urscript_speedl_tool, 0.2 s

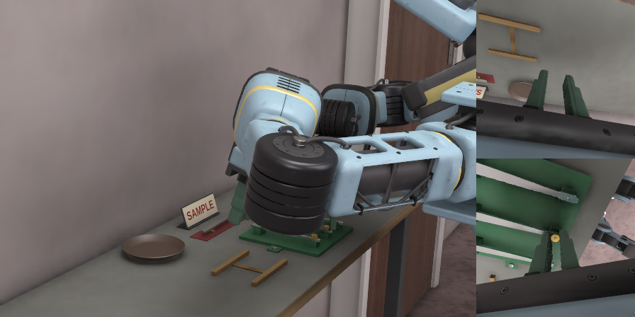R 185 531 1445, 0 100 0, 100 0 -1, 13. L 15 428 1198, -27 96 11, -50 -4 -86, 24. Base. Camera 570, 1 27 96, 100 -3 0

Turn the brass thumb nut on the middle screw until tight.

speedl(in_tool([-0.002, -0.001, 0.001, 0.00, -0.01, -0.08]), a=5) # right
rq_move(196) # right
speedl(in_tool([0.000, 0.000, 0.000, 0.00, 0.00, 0.00]), a=5) # left
rq_move(200) # left
set_base([0.000, 0.000, 0.00])
